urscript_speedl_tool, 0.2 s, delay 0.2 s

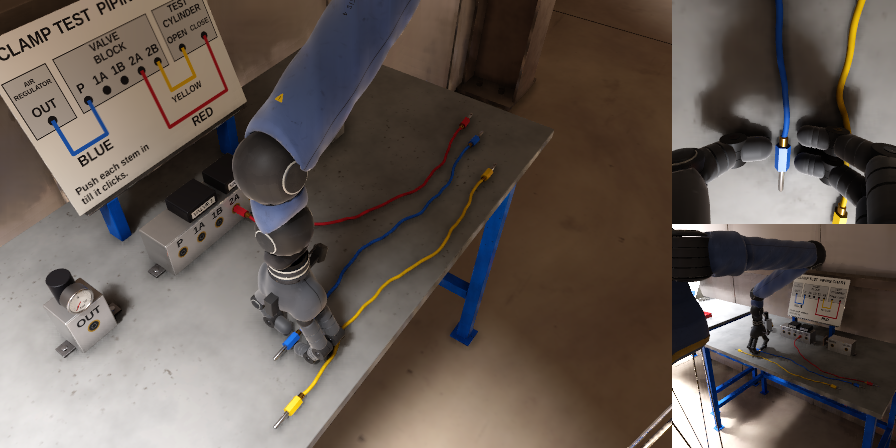R -70 805 506, 0 100 -1, 80 0 -60, 23, tips 0 -23 158, 15 22 160, -15 22 160. Base. Camera 807, 0 73 69, 100 1 0

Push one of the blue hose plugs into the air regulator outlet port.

speedl(in_tool([0.002, 0.002, -0.003, 0.00, 0.00, 0.00]), a=5)
rq_move(239)
set_thumb([0.000, 0.011, -0.002])
set_index([0.000, -0.021, -0.001])
set_middle([0.000, -0.016, 0.003])
set_base([0.000, 0.000, 0.00])
